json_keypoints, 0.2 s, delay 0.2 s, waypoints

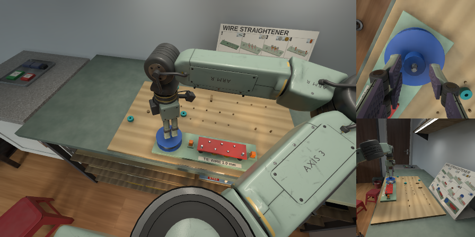R 537 116 873, 0 0 -100, 86 51 0, 37. Base. Camera 230 16 1316, 62 13 -77, 21 -98 0
{"arm": {"points": [536.6, 115.9, 992.8, 512.5, 101.0, 872.8, 560.9, 130.1, 872.8]}, "base": [0.0, 0.0, 0.000]}

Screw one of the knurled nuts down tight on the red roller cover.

{"arm": {"points": [606.2, 125.8, 1033.9, 589.4, 103.1, 913.8, 623.4, 148.3, 913.9]}, "base": [0.1, 0.3, 0.000]}
